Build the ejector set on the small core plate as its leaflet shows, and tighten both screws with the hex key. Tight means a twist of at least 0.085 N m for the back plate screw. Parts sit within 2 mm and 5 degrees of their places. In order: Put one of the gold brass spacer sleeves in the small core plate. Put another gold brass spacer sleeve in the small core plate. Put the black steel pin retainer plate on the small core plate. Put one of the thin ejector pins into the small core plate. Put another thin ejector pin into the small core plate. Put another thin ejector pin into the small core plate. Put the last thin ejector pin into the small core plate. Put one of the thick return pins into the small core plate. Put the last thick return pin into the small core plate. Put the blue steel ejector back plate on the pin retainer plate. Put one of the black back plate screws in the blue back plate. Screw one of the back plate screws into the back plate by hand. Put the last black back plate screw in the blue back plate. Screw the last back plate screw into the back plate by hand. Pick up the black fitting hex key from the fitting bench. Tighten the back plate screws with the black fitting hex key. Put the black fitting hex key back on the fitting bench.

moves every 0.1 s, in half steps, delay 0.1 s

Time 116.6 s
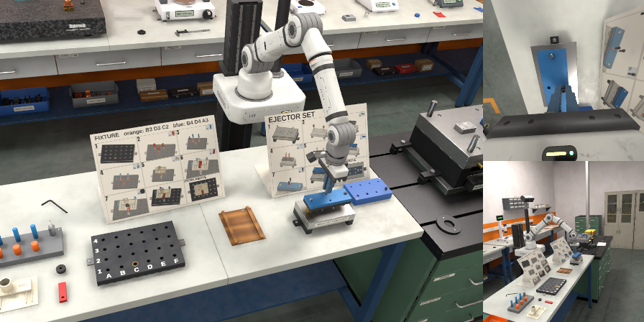C539 R596756540500600500467500594009e566644609

R499512502
R499510502
R499508502
R500500500
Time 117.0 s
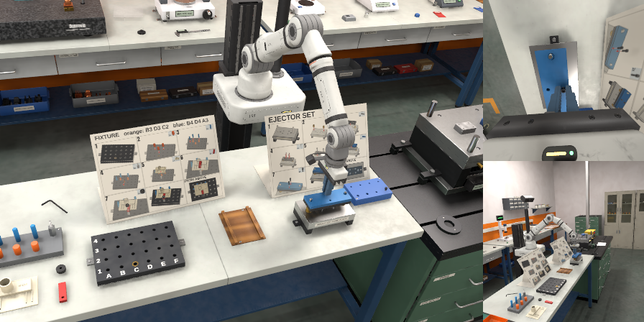C539 R596758540500600500467500594009e566645609

hold
hold
hold
hold
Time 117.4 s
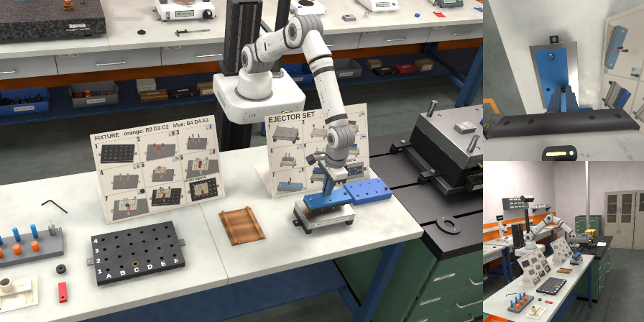C539 R597758540500600500467500594009e566645609

hold
R497500501500534500500
R497500501500570500500
R497500501500588500500
R497500501500588500500
R497500501500590500500
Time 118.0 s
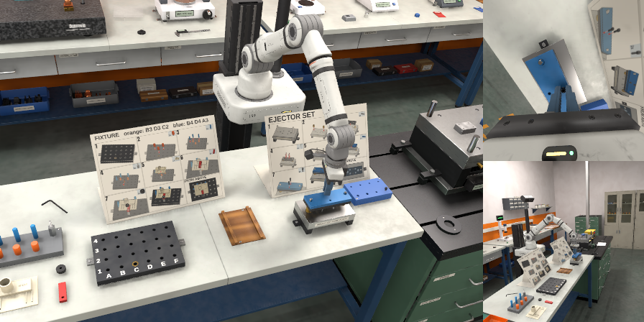C539 R597758540500600500513500599009e566645609

R497498501499590502500
R497498501499590502500
R497498501500584500500
R497498501500554500500
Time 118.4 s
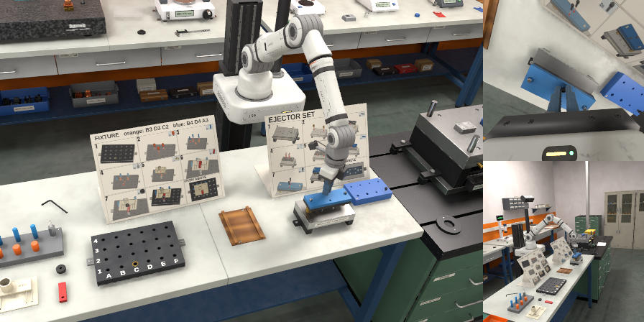C539 R596758540500600499569501573009e566645609

R497498501500522500500
hold
hold
R499498502500500500500
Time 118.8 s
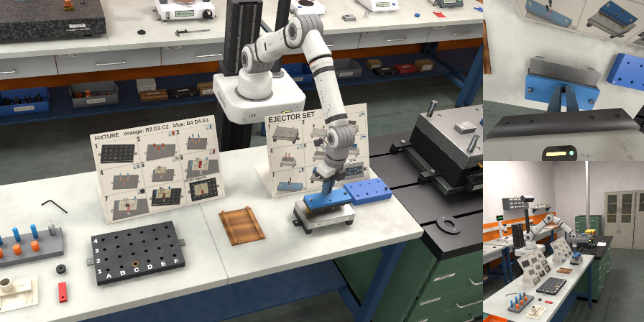C539 R596758540500600499580500560009e566645609

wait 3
R500498500500500500510
R500498500500500500506
hold
hold
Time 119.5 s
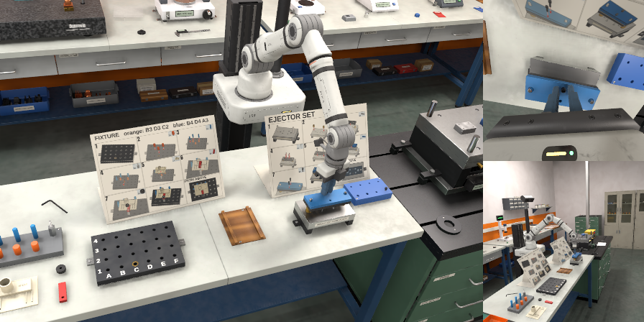C539 R596758540500600499580500560015e566645609

R500500500500496500500
R499500502502462501500
R497500501502418501500
R498500499500390500500
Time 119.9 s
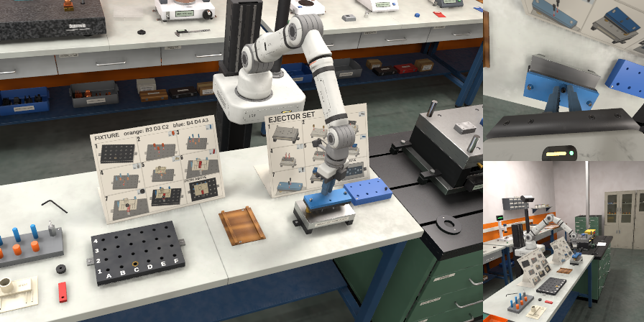C539 R596758540500600500561500579015e566645609

R500500500500384500500
R500498500500384500500
R500498500500384500500
R500500500500382500500
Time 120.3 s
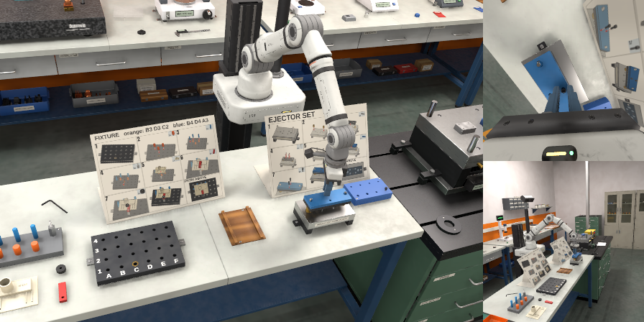C539 R596758540500600500484500599015e566645609

R499500502500382500500
R499500502500382500500
R500498500500384500500
R500500500502384501500
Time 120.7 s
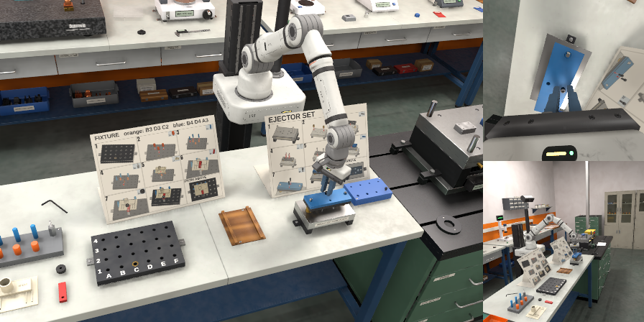C539 R596758540500600500416500554015e566645609

R500500500502382501500
R500500500500382500500
R500498500500384500500
R499500502500384500500
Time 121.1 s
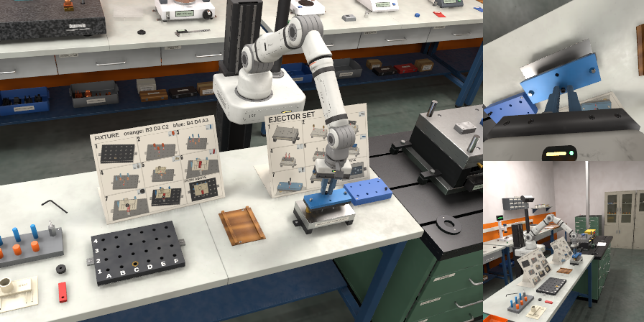C539 R596758540500600500403500475015e566645609

R500500500500382500500
R500500500500382500500
R500498500500384500500
R499500502500384500500
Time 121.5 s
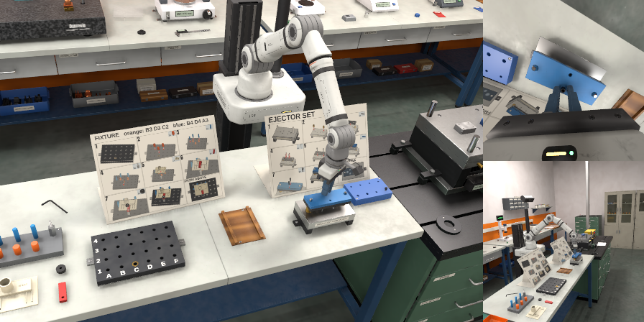C539 R596758540500600500453500412015e566645609

R500500500500382500500
R500500500500382500500
R500498500500382500500
R499500502500384500500
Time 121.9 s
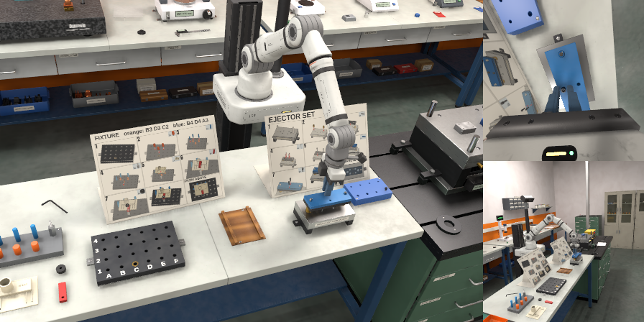C539 R596758540500600500534500406015e566645609

R500498500500384500500
R500500500500384500500
R500500500500382500500
R499500502500382500500
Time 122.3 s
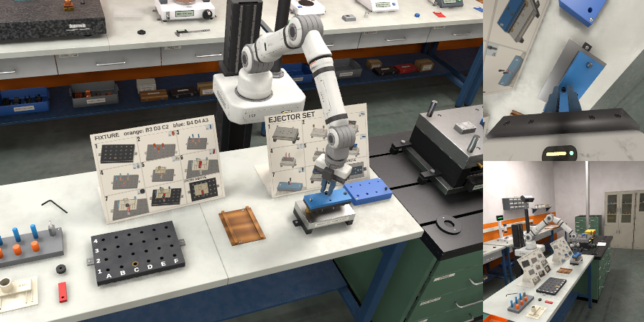C539 R596758540500600500592500461015e566645609

R500498500500386500500
R500500500500420500500
R500500500500464500500
hold
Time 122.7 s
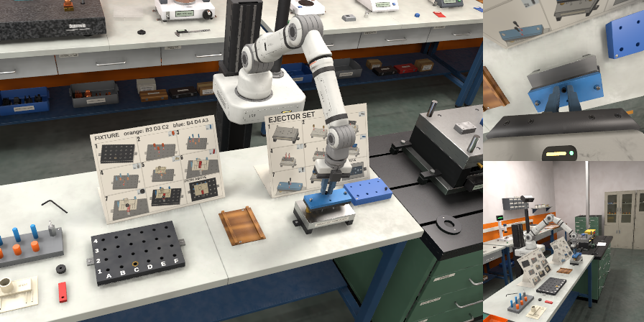C539 R596758540500600500599500517015e566645609

hold
R500500500500500500493
hold
hold
hold
